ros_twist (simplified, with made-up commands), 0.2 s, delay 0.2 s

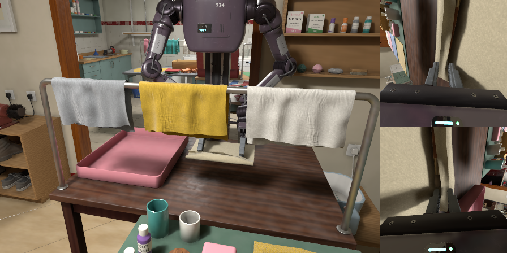R 387 3 25, 78 0 -62, 62 0 78, 16. L 389 179 28, 79 0 -62, -62 0 -79, 20. Base. Camera 1380 200 510, -91 -22 -35, -24 97 0

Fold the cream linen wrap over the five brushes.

right_twist: {linear: {x: 0.000, y: 0.000, z: 0.000}, angular: {x: 0.00, y: 0.00, z: 0.00}}
right_gripper: {position: 0.020}
left_twist: {linear: {x: 0.000, y: 0.000, z: 0.000}, angular: {x: 0.00, y: 0.00, z: 0.00}}
left_gripper: {position: 0.020}
cmd_vel: {linear: {x: 0.000, y: 0.000}, angular: {z: 0.00}}
